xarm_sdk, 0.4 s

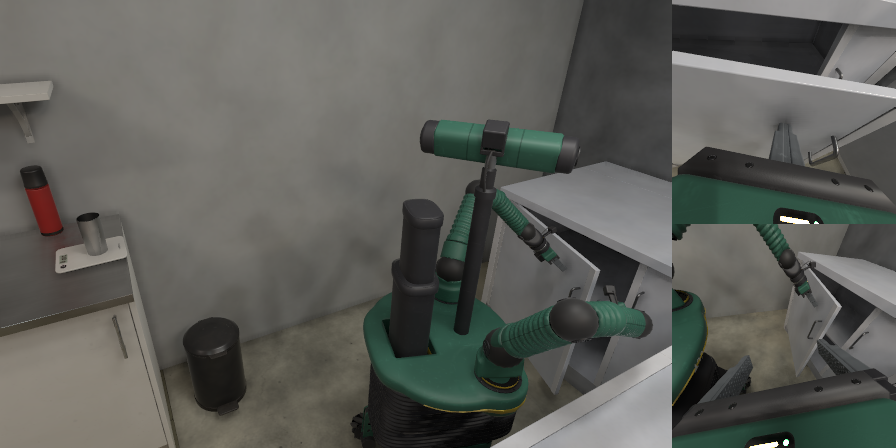R 394 -71 403, 18 83 -53, 94 3 35, 110. L 638 363 258, 73 -9 -68, -12 -99 1, 0. Base. Camera -535 -1036 1292, 13 87 -47, 99 -14 0
right.set_servo_cartesian([394.0, -71.2, 402.8, 146.6, -50.3, 118.5])
right.set_gripper_position(850)
left.set_servo_cartesian([638.1, 362.7, 257.7, 179.3, -47.4, -6.4])
left.set_gripper_position(0)
base.move(0.0, 0.0, 0.0)

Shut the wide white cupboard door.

right.set_servo_cartesian([394.3, -72.0, 402.6, 146.5, -50.5, 118.6])
left.set_servo_cartesian([726.9, 368.9, 261.5, 179.9, -47.9, -0.4])
base.move(0.1, 0.0, 0.0)
